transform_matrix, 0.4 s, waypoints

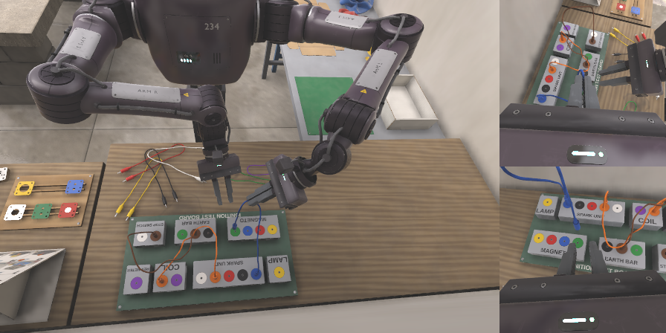R 489 53 1040, 70 14 -70, 20 -98 0, 20. L 542 117 1155, 11 -70 -70, -99 -16 0, 2. Base. Camera 769 37 1722, -49 12 -87, 9 99 9
right matrix: 0.689 0.196 0.698 0.489 0.139 -0.981 0.138 0.053 0.712 0.002 -0.703 1.040; gripper: 0.020
left matrix: 0.111 -0.988 0.111 0.542 -0.695 -0.157 -0.701 0.117 0.710 0.000 -0.704 1.155; gripper: 0.002
base: 0.000 0.000 0.000

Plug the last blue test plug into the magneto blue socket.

right matrix: 0.673 0.195 0.714 0.538 0.135 -0.981 0.141 0.073 0.728 0.001 -0.686 1.009; gripper: 0.036
left matrix: 0.111 -0.988 0.111 0.542 -0.696 -0.157 -0.701 0.117 0.710 0.001 -0.705 1.155; gripper: 0.000
